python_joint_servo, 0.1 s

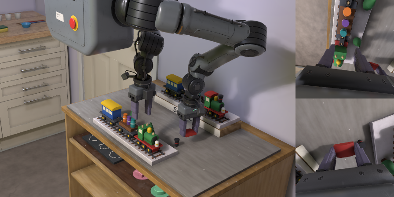R joints 76 33 -123 107 -54 -23 81, 342 -170 72, 0 0 -100, -99 17 0, 49. L joints 79 -13 -116 113 -72 -19 126, 180 -64 155, 0 0 -100, 100 1 0, 52. Torso joints 764. Base. Camera -677 -1137 871, 58 70 -43, 78 -62 4
right.servo_j([1.331, 0.570, -2.142, 1.876, -0.940, -0.393, 1.407])
right.gripper.move(0.049)
left.servo_j([1.375, -0.230, -2.029, 1.965, -1.259, -0.331, 2.192])
left.gripper.move(0.052)
torso.move(0.764)
base.move(0.000, 0.000, 0.000)

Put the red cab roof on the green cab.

right.servo_j([1.370, 0.558, -2.147, 2.029, -1.006, -0.443, 1.521])
right.gripper.move(0.042)
left.servo_j([1.411, -0.066, -2.063, 2.108, -1.230, -0.377, 2.154])
